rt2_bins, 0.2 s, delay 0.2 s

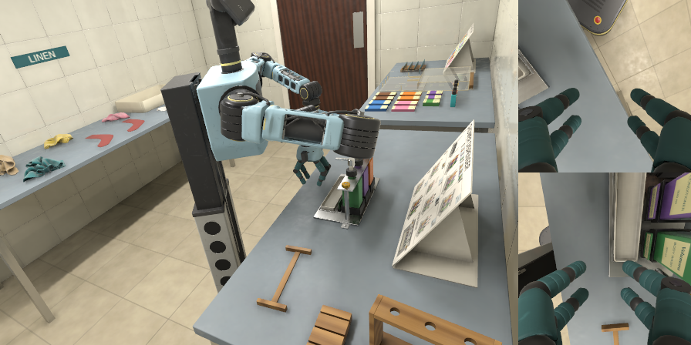R 254 -25 125, 2 1 -100, 86 -51 1, 40, tips 19 -28 131, 19 28 131, -19 28 131, -19 -28 131. L 311 284 121, 0 0 -100, -52 85 0, 57, tips 19 37 131, 19 -36 131, -19 -37 131, -19 37 131. Base. Camera 153 -1004 686, -7 89 -46, 99 -1 -17

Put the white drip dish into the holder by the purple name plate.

0 141 142 158 128 128 128 163 128 128 128 128 128 128 128 128 128 128 128 128 128 128 128 128 128 128 125 128 128 128 128 128 128 128 128 128 128 128 128 128 128 128
